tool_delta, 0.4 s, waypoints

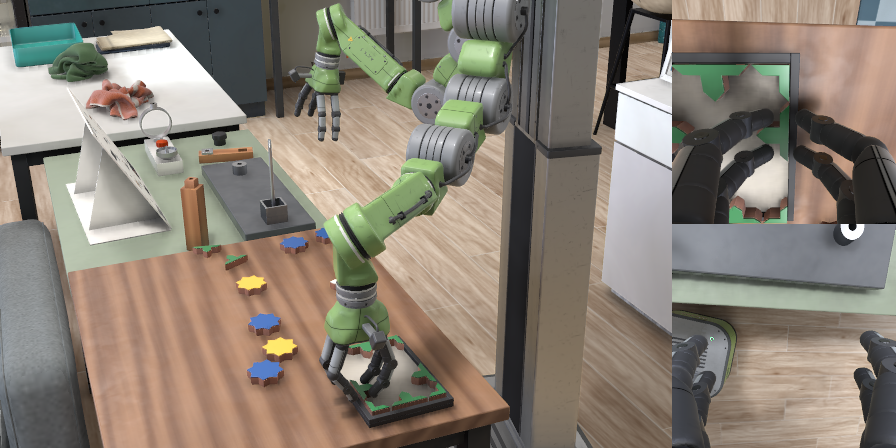R -72 722 2217, -20 98 5, -41 -14 90, 126, tips 18 -74 147, 18 74 147, -18 74 147, -18 -74 147. L 9 819 1223, 0 100 0, -94 0 -34, 17, tips 18 17 147, 18 -17 147, -18 -17 147, -18 17 147. Base. Camera 852, -1 41 91, 100 3 0

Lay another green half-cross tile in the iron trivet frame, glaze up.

R500500500500500500500 L499501492500500500501t500500500i500500500m500500500r500500500 B500500500
